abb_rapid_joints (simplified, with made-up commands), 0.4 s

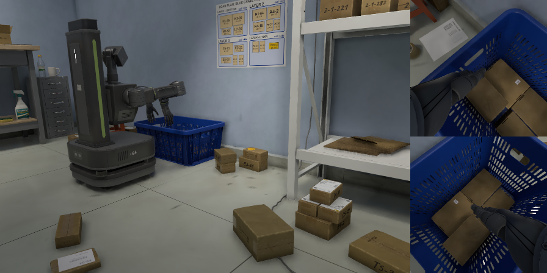R joints 96 9 -102 85 -93 68 -14, 534 99 301, 14 71 -69, 15 -70 -70, 31, tips 58 74 73, 28 114 89, 4 122 93, -18 114 89, -39 96 78. L joints 109 53 -120 102 -84 59 -47, 538 198 301, 11 -72 -68, -18 -69 70, 30, tips 57 -74 72, 27 -113 88, 5 -121 93, -18 -115 89, -39 -94 80. Torso joints 52. Base. Camera -997 -1664 673, 73 65 -22, 66 -75 -3
T_ROB_R: MoveAbsJ [96.3,8.8,-102.3,84.7,-92.5,67.9,-13.9], v10, fine, tool0;
T_ROB_R: g_MoveTo 31.1;
T_ROB_R: Set_thumb [58.1,73.9,72.6];
T_ROB_R: Set_index [27.6,113.6,88.7];
T_ROB_R: Set_middle [4.3,121.8,93.4];
T_ROB_R: Set_ring [-18.0,114.5,89.2];
T_ROB_R: Set_little [-39.2,95.9,77.6];
T_ROB_L: MoveAbsJ [109.0,52.6,-119.6,102.4,-83.7,58.9,-47.2], v10, fine, tool0;
T_ROB_L: g_MoveTo 30.4;
T_ROB_L: Set_thumb [57.0,-74.2,72.4];
T_ROB_L: Set_index [27.1,-113.1,88.4];
T_ROB_L: Set_middle [4.6,-121.4,93.4];
T_ROB_L: Set_ring [-17.8,-114.7,88.9];
T_ROB_L: Set_little [-38.6,-93.6,80.4];
Set_torso [52.0];
Set_base [0.0,0.0,0.0];

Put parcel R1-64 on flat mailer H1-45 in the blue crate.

T_ROB_R: MoveAbsJ [99.5,30.2,-102.3,103.8,-91.8,68.0,-21.1], v300, fine, tool0;
T_ROB_R: g_MoveTo 30.9;
T_ROB_R: Set_thumb [58.2,74.0,72.5];
T_ROB_R: Set_index [27.5,113.5,88.7];
T_ROB_R: Set_middle [4.3,121.9,93.3];
T_ROB_R: Set_ring [-18.5,114.0,88.8];
T_ROB_R: Set_little [-38.8,95.8,77.7];
T_ROB_L: MoveAbsJ [112.3,41.5,-118.4,111.4,-87.3,59.3,-22.2], v300, fine, tool0;
T_ROB_L: g_MoveTo 30.6;
T_ROB_L: Set_thumb [57.2,-74.1,72.4];
T_ROB_L: Set_index [27.1,-113.2,88.4];
T_ROB_L: Set_middle [4.6,-121.5,93.3];
T_ROB_L: Set_little [-39.0,-95.6,78.4];
Set_base [-0.1,0.1,0.0];
